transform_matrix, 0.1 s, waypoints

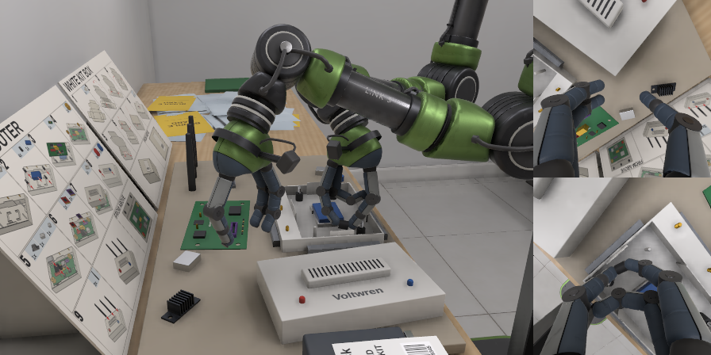R 434 77 59, 15 24 -96, 81 -59 -2, 0, tips 0 -15 148, 12 12 147, -12 -22 98. L 608 186 109, 1 0 -100, 76 65 1, 48, tips 0 33 145, 12 -32 146, -12 -32 146. Base. Camera 643 804 435, -10 -92 -38, -99 11 -1
right matrix: 0.572 0.806 0.152 0.434 0.770 -0.592 0.240 0.077 0.283 -0.020 -0.959 0.059; gripper: 0.000; thumb: 0.000 -0.015 0.148; index: 0.012 0.012 0.147; middle: -0.012 -0.022 0.098
left matrix: -0.652 0.758 0.013 0.608 0.758 0.652 0.004 0.186 -0.005 0.013 -1.000 0.109; gripper: 0.048; thumb: 0.000 0.033 0.145; index: 0.012 -0.032 0.146; middle: -0.012 -0.032 0.146
base: 0.000 0.000 0.000

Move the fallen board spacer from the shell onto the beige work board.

right matrix: 0.163 0.852 0.498 0.445 0.915 -0.319 0.247 -0.002 0.369 0.415 -0.832 0.084; gripper: 0.001; thumb: 0.000 -0.011 0.148; index: 0.012 0.007 0.145; middle: -0.012 -0.022 0.099
left matrix: -0.640 0.768 0.007 0.608 0.768 0.640 0.007 0.186 0.001 0.010 -1.000 0.109; gripper: 0.049; thumb: 0.000 0.034 0.145; index: 0.012 -0.033 0.146; middle: -0.012 -0.031 0.146
